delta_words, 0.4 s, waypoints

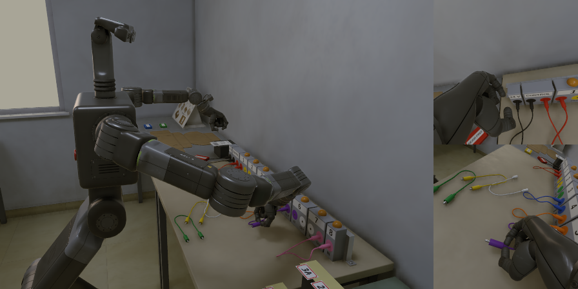R 153 608 1011, -21 96 -17, -35 9 93, 0, tips 17 37 106, 19 54 108, 7 44 65, -10 42 57, -22 41 52. L 20 458 1682, 20 95 -25, -78 0 -63, 12, tips 17 -28 107, 18 -66 107, 6 -44 74, -10 -40 66, -21 -39 60. Base. Camera 652, 0 30 95, 100 -1 0

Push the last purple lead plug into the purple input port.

R right 7 up 8 away 9 tipnear 3 cw 32 tipright 1t500503498i500496498m500500500r500499500l501499501 L down 1 open 1t500500500i500500500m499500500r500500499l500500500 B500500500
